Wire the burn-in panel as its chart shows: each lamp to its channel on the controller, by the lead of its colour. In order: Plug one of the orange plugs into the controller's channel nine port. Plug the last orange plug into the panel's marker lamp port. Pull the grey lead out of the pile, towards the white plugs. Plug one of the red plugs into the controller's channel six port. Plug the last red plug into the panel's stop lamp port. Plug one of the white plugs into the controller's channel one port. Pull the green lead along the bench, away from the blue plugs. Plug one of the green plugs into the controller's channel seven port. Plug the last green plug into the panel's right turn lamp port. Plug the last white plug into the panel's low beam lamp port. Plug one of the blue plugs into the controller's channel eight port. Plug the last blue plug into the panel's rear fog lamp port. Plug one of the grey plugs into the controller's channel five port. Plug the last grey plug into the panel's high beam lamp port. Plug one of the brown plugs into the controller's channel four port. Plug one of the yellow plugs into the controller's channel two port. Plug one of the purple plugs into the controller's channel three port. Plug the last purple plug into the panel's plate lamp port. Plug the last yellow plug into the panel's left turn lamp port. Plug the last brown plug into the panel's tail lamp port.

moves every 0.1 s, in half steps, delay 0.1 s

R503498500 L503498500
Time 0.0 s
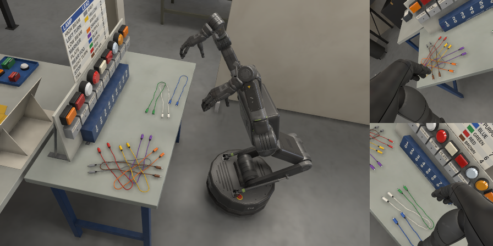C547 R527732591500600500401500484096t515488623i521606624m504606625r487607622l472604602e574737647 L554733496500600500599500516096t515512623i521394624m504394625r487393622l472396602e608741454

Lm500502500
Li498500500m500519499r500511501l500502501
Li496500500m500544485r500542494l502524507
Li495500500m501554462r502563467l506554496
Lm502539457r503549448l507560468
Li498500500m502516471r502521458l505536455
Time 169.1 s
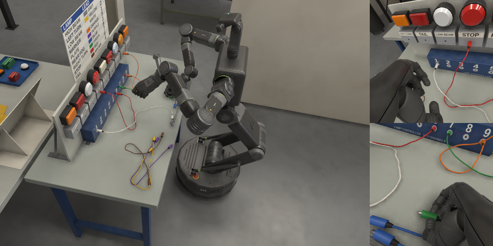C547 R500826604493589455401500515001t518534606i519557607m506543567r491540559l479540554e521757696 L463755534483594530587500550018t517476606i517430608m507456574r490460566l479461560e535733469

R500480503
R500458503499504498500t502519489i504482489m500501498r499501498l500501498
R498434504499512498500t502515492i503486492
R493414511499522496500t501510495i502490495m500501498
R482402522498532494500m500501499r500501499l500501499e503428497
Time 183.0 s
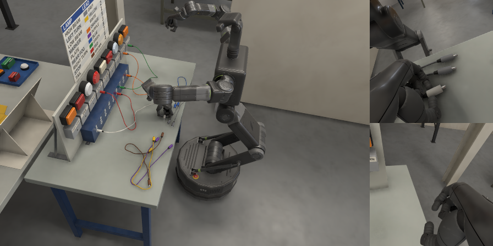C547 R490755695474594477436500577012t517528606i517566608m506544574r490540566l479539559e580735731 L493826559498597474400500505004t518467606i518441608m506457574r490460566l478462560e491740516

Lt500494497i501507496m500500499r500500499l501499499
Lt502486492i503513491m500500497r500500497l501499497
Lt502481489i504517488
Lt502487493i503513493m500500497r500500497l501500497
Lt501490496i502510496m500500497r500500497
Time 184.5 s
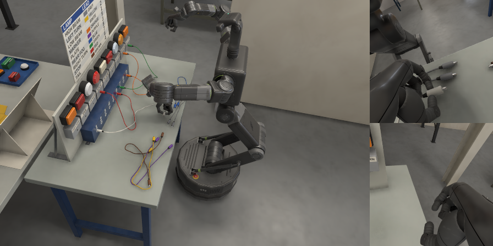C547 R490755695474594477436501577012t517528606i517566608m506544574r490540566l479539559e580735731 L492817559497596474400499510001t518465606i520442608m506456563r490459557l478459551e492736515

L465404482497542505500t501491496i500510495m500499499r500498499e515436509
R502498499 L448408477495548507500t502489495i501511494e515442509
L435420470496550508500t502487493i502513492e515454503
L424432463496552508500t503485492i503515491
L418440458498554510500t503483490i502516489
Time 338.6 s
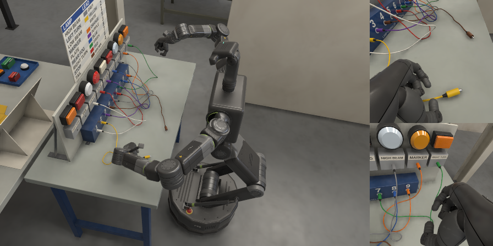C547 R479755624474594477435500576011t518529606i518566607m507544574r490540566l479539560e570733660 L464816477543589515531500405012t517472606i518434607m507456574r490460566l478461560e506745406

L502498499500500500500
L502498499
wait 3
L499500498
hold
hold
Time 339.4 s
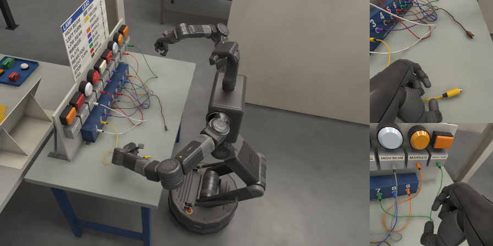C547 R479755624474594477435500576011t518529606i518566607m507544574r490540566l479539560e570733660 L464816477543589515532500405012t517472606i518434607m507456574r490460566l478461560e506745406

hold
L518506506500502500500
L534516514500504500500e512514490
L546530519500506500500e512522490
L546538519500506500500
L531536513
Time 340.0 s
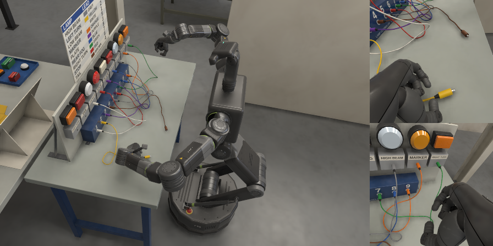C547 R479755624474594477435500576011t518529606i518566607m507544574r490540566l479539560e570733660 L469820479544589513529500404012t517472606i518434607m507456574r490460566l478461560e508747404

L515532506
L504518502
hold
hold
Lt500498501i500502501
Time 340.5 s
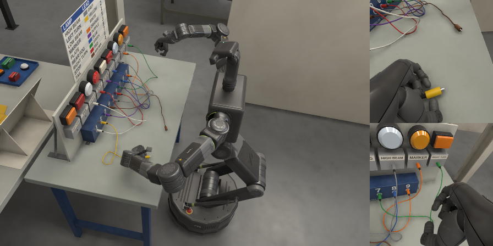C547 R479755624474594477435500576011t518529606i518566607m507544574r490540566l479539560e570733660 L473826481544589513528500404012t518472606i518434607m507456574r490460566l478461560e507749405

Lt500496501i500504501
Li501505500
Lt500496500i501505500
Li500505500
Lt499498500i500505500
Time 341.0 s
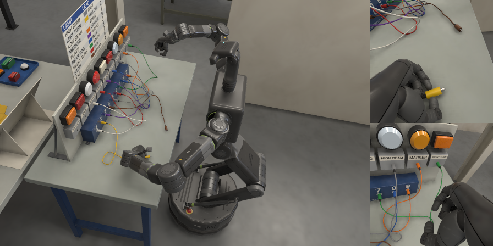C547 R479755624474594477435500576011t518529606i518566607m507544574r490540566l479539560e570733660 L473826481543589513528500404006t518469606i518439608m507456574r490460566l478461560e507749405

Lt499500500i500501500
Lt500494497i501507496m500500499r500500499l501500499
Lt501486492i503514491m500500497r500500497l501500497
Lt502480489i504519488
Lt502483490i504517490m500500497r500500497l501500497
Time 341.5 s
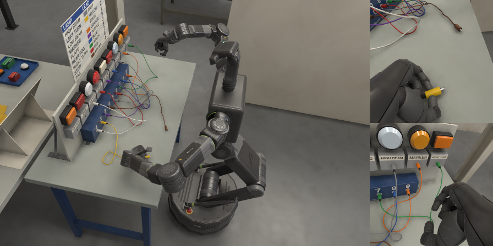C547 R479755624474594477435500576011t518529606i518566607m507544574r490540566l479539560e570733660 L474826481544589513528500404002t518466605i519443607m507456573r490460565l479461559e507750405

Lt501486493i503514492m500500497r500500497
Lt501484491i503516490m500500497r500500497l501500498
Lt502482490i504517489m500500497r500500497l500500498
Lt502481489i504518488m500500497r500500497l500500498
Lm500500497l500500498
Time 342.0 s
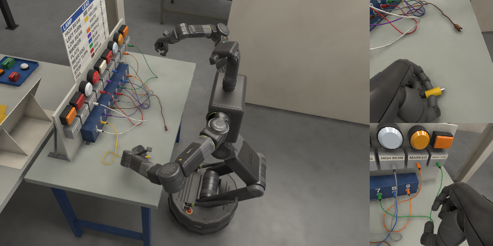C547 R479755624474594477435500576011t518529606i518566607m507544574r490540566l479539560e570733660 L474826481544589513528500404001t518465606i519443607m507456568r490460560l479461555e507750405

L500494500m500500497r500499498l500499498
L500482500m500500497
L500462500500508500500t502483490i504517489m500499498l500499499
L498444501497522500500t502487493i503513492m500499498r499499498l500499499
L494436502497536500500t501492496i502509496m500499498l500499498
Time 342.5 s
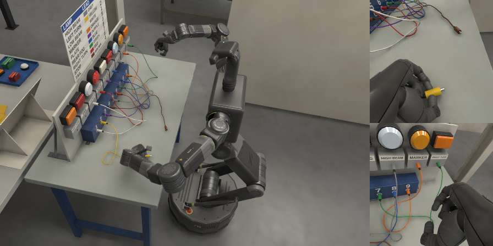C547 R479755624474594477435500576011t518529606i518566607m507544574r490540566l479539560e570733660 L474822481544589512526500403001t518465606i519443607m507456563r491460557l479460552e508748404

L490434503497550500500t501491495i502510495r500499499l500499499
L485438504497558500500t501489494i502512493r500498500
L483442504496560498500t501487493i502514492m500500501r500498500e443472556
L480448503494560499500t502485491i501515490e443470563
L476450502496562501500t504482489i498516489e447474565
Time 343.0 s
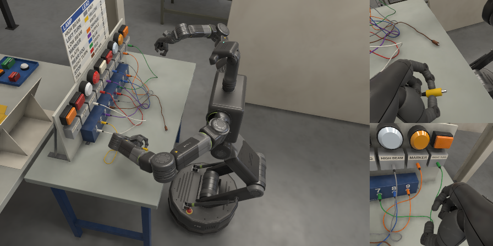C547 R479755624474594477435500576011t518529606i518566607m507544574r490540566l479539560e570733660 L471807481544589490483498401002t517466606i524444608m507455562r490457556l478458551e498743414

L474452503497562503500t504481488i502518488e451476570
L473458501496560501500t503483490i504516490e455482569
L470458501496560501500t503481488i504518488e458476572
L469464499496560501500
L469464499497560503500
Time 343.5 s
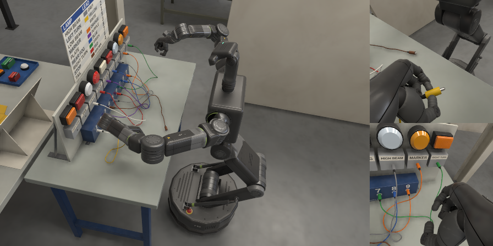C547 R478755624474594477435500576011t518529606i518566607m507544574r490540566l479539560e569733660 L463796480531589467435494424002t518465606i519444607m507455563r490457556l478458551e486737431

L469470499498560504500
L467470501498560504500e482476561
L466470499498560504500e488464561
L466470496498560504500e494454559
L466472496498562504500t502485492i503514491e500452554
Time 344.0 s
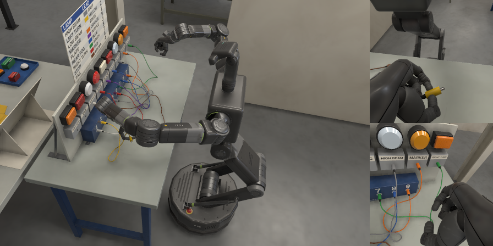C547 R478755624474594477435500576011t518529606i518566607m507544574r490540566l479539560e570733660 L453788480507589455406491468001t518465606i519443607m507455563r490457556l478458551e480731447

L466472496498560504500e501460546
L466472496500560503500t502487493i503513492e507466531
L465472495501562504500t501491495i502509495m500500499r500499499e506470521
L465472495501562504500t501492496i502508496
L465472495501560504500t501491495i502509495
